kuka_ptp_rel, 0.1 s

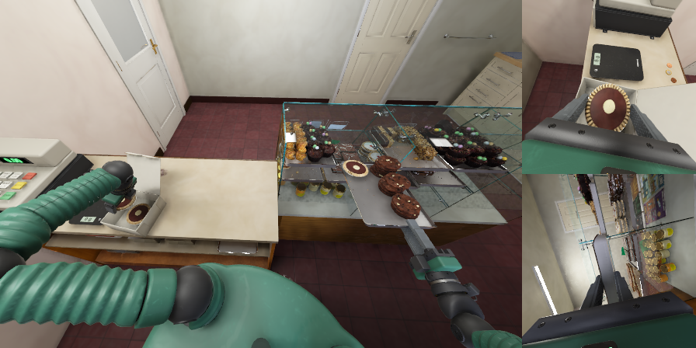R joints 79 36 35 135 102 61 98, 504 -319 1155, 92 38 -12, -11 -5 -99, 25. L joints 123 51 78 114 86 -66 98, 189 694 1091, -12 54 -83, 98 22 0, 89. Torso joints 731. Base. Head 25 52. Camera 102 32 1712, 56 26 -79, 42 -91 0

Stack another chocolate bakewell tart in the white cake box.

R: GRIP(0.0)
L: PTP_REL {A1 -0.32, A2 0.31, A3 -0.59, A4 0.25, A5 -0.66, A6 0.19, A7 0.65}
L: GRIP(88.7)
